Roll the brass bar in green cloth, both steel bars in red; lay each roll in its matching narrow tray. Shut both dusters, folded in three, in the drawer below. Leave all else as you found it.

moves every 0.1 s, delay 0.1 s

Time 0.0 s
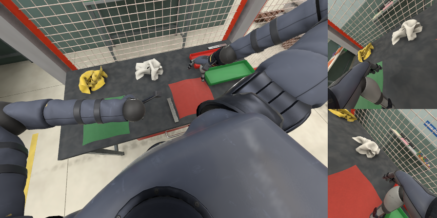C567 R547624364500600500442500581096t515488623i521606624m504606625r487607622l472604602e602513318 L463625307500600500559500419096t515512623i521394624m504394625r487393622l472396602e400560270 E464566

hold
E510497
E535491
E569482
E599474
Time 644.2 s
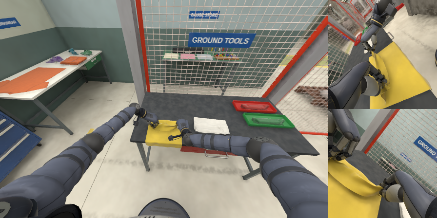C546 R526668374495587550490450586000t514550623i523554627m503545624r488547622l472549609e587594292 L479669372502600504400502498000t511453621i521448625m503444626r487453622l472451609e427602302 E505545

R501506511 L501507511497501500500
R500502506
hold
hold
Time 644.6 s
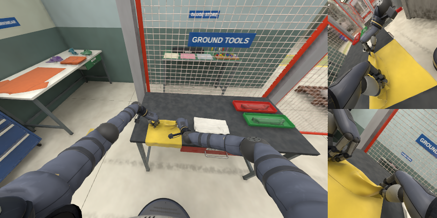C546 R526671379495587550490450586000t514550623i523554627m503545624r488547622l472549609e582596292 L479672376502600500400502500000t512453621i522449625m503444626r487453622l472451609e440595308 E505545

R500499500
hold
hold
R501500501 L500500501
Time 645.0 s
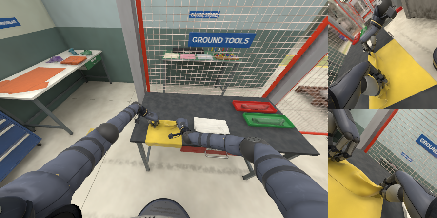C546 R526671379495587550490450586000t514550623i523554627m503545624r488547622l472549609e583596292 L479672376502600500400502499000t512453621i522449625m503444626r487453622l472451609e440595308 E505545

L500500501
hold
hold
hold
hold
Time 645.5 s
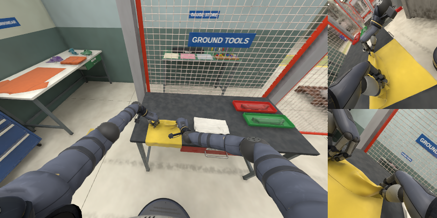C546 R526671379495587550490450586000t514550623i523554627m503545624r488547622l472549609e583596293 L479672376502600500400502499000t512453621i522449625m503444626r487453622l472451609e442594309 E505545

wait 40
R500499500
R500496503 L500496503502499500500
R501493505 L500491505504498499500
R500491507 L500487507505498499500
R500490508 L500485509505497499500
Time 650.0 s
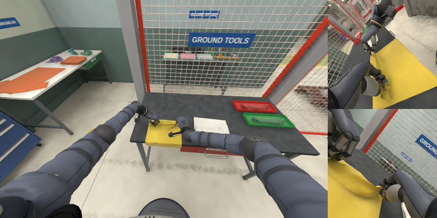C546 R526669381495587550490450586000t514550623i523554627m503545624r488547622l472549609e583594293 L479669378502600505400503497000t512453621i522449626m503444626r487453622l472451609e436596307 E505545

R501489510 L501486511505496498500
R501490510 L501486512505495498500
R501491510 L501486513505495499500
R501492511 L501488513505495499500
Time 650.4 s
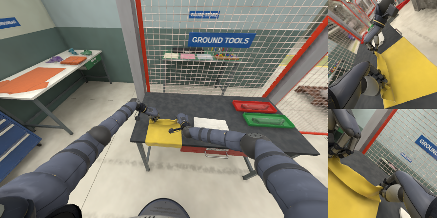C546 R526665385495587550490450586000t514550623i523554627m503545624r488547622l472549609e583592295 L480663383504599512400505491000t512453621i522449626m503444626r487453622l472451609e432597306 E505545

R500493512 L502489515505494499500
R500495513e493495506 L501491516505494499500
R501496513e491496506 L501493516504494500500
R501497512e492498504 L501497513503494501500
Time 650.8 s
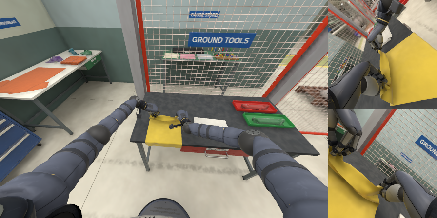C546 R527662391495587550490450586000t514550623i523554627m503545624r488547622l472549609e581590297 L480658390504598519402507483000t512453621i522448626m503444626r487453622l472451609e432596307 E505545

R500500504 L501501503501498500500
R500503493 L500505492498502500500
R500504486 L498507484496504500500
R499505484 L498509480496504501500e489506496
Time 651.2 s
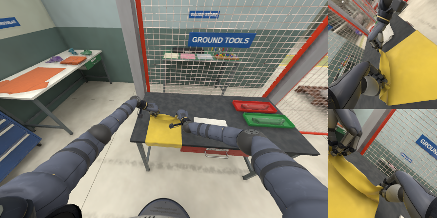C546 R527663390495587550490450586000t514550623i523554627m503545624r488547622l472549609e580591296 L480660389503598518402506483000t512453621i522448626m503444626r487453622l472451609e432596306 E505545

R499505483 L498509479496504501500
R499505482 L498508480496505501500
R499504482 L499507480496505501500
R500504482e508501496 L499506480496505501500
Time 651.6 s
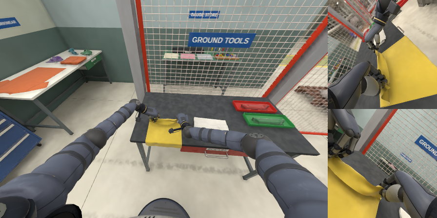C546 R526665382495587550490450586000t514550623i523554627m503545624r488547622l472549609e584593294 L480664380502599512401503489000t512453621i522449626m503444626r487453622l472451609e427599303 E505545

R500504485 L499507484496505501500
R499506491 L499509490496505501500
R500511496 L499513498496505500500
R500513500 L500516503495504500500
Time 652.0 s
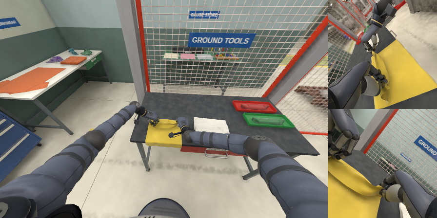C546 R526667378495587550490450586000t514550623i523554627m503545624r488547622l472549609e586593293 L479667375502600507400502496000t512453621i522449626m503444626r487453622l472451609e427600303 E505545

R500511501 L501515504495502500500
R500508501 L501511502497501500500
R500503500
L500501499499500501500
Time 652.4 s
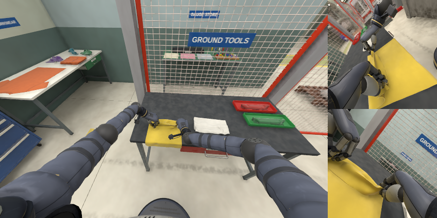C546 R526672378495587550490450586000t514550623i523554627m503545624r488547622l472549609e583596292 L479673375502600501400502499000t512453621i522449625m503444626r487453622l472451609e439595307 E505545

hold
L500500500
hold
hold
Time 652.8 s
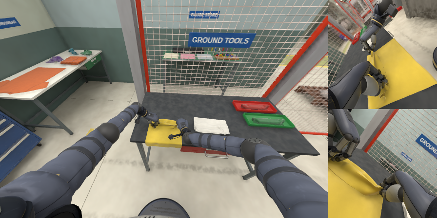C546 R526672378495587550490450586000t514550623i523554627m503545624r488547622l472549609e583596292 L479673376502600500400502499000t512453621i522449625m503444626r487453622l472451609e441594308 E505545

R500500500
hold
hold
hold
